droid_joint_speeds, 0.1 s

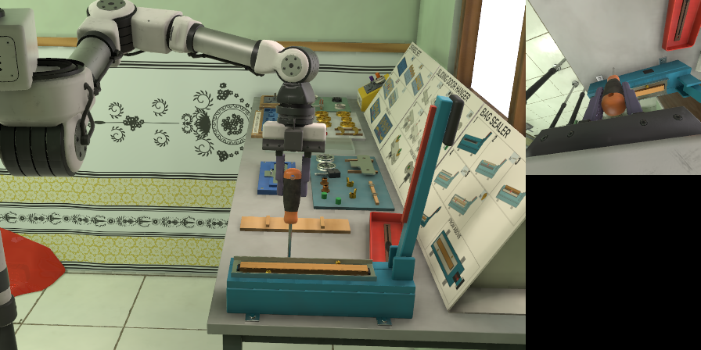R joints -75 109 92 114 64 78 -105, 651 92 990, -6 -16 -99, 93 -36 0, 32. Torso joints 663. Base. Camera 311 -921 1423, 25 90 -36, 96 -27 1

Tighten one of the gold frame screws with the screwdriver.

[-0.05, 0.07, -0.39, -0.12, -0.22, 0.36, 0.00, 0.80, -0.005, 0.000, 0.000, 0.00]
